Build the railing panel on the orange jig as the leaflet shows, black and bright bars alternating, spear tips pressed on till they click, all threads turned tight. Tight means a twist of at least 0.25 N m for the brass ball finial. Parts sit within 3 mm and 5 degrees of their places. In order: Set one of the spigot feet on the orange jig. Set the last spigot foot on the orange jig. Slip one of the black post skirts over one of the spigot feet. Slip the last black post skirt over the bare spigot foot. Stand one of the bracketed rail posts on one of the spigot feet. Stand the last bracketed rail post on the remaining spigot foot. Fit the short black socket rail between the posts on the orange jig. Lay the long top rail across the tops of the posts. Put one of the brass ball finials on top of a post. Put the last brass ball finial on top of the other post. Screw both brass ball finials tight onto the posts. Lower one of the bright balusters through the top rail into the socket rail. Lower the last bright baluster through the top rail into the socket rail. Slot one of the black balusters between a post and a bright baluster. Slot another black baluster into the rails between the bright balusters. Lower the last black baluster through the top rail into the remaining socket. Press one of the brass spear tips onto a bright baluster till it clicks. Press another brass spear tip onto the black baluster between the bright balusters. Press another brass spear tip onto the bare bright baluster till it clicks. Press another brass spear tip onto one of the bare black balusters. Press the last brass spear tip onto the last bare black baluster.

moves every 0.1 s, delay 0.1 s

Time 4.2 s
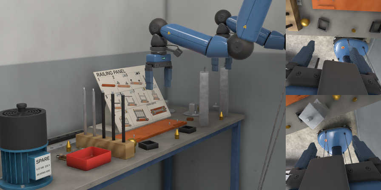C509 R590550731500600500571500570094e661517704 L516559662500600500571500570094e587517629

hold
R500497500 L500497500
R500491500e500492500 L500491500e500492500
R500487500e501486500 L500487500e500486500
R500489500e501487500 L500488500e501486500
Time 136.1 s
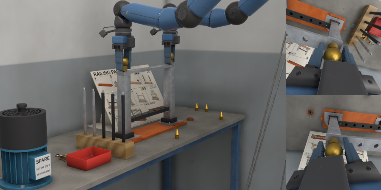C509 R532542744500600500465500406051e599486701 L481542675500600500452500412051e541488622

hold
R500499500500496500500 L501499500500496501500
R500499500500477500500 L501499500500477501500
R500500500501457500500 L501499500500456500500
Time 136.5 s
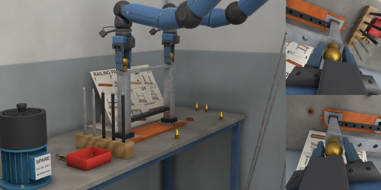C509 R531542744500600500480500402051e599486701 L481542675499600500466500406051e541489622

R500500499501448500500 L500500500500448499500
R500500499500445500500 L500500500500446500500
R500500500500445500500 L500499500500445500500
R501499500500446500500 L500499500500446500500
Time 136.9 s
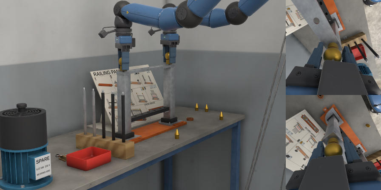C509 R531542744500600500558501419051e599486700 L481542675500600500546500411051e541488622

R501499500500446500500 L500500500500446500500
R500500500500446500500 L501500500500446500500
R500500500500445500500 L501499500500445500500
R500499499500445499500 L500499500500445500500
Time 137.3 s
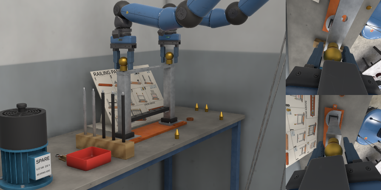C509 R531542744499600500599501489051e599486701 L481542675500600499597500474051e541488623

R500499499500446499500 L500499500500446500500
R500500500500446500500 L500500500500446500500
R501500500500446500500 L500500500500446500500
R501500500500446500500 L500499500500446500500
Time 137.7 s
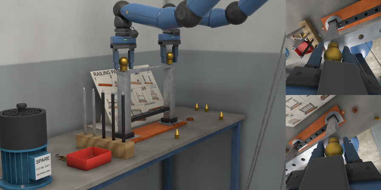C509 R532542744500600500575500566051e599486701 L481542675500600499584500554051e541488623

R500499500500445500500 L500499499500446500500
R500499500500445500500 L501500499500446500500
R500500500500446500500 L501500500500446500500
R500500500500446500500 L500500501500446500500
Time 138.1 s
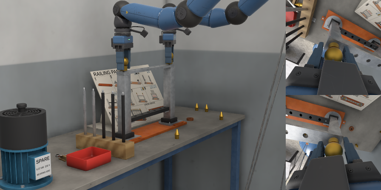C509 R531542744500600500501500600051e599486701 L481542675501600500517500599051e541488622

R500499500500446500500 L500500500500445500500
R501499500500446500500 L500499500500445500500
R501500499500446500500 L500499500500446500500
R500500499500446500500 L500499500500446501500
